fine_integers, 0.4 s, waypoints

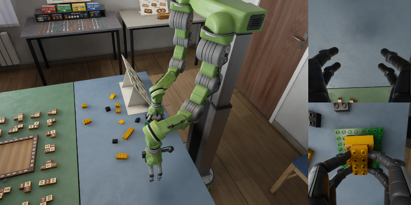R 271 12 67, 1 0 -100, -99 13 -1, 25, tips 19 -20 144, 18 20 144, -18 21 144, -18 -20 144. L 400 418 196, 1 0 -100, 4 100 0, 86, tips 18 51 146, 18 -51 146, -18 -51 146, -18 51 146. Base. Camera 558 953 1074, -21 -73 -65, -97 26 2
27080,1167,6681,-20637,23581,-55,2486,1887,-2037,14435,1842,2050,14412,-1842,2103,14417,-1842,-1985,14413,40003,41776,19645,689,31338,-58,8626,1831,5081,14632,1842,-5145,14648,-1842,-5064,14641,-1842,5054,14643,0,0,0

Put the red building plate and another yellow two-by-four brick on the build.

27065,1103,6820,-20722,23671,-42,2774,1885,-2263,14486,1842,2142,14434,-1842,2192,14438,-1842,-2137,14440,40248,41893,19527,689,31360,-79,8581,1830,5064,14633,1842,-5113,14650,-1842,-5033,14589,-1842,5025,14590,11,5,-1
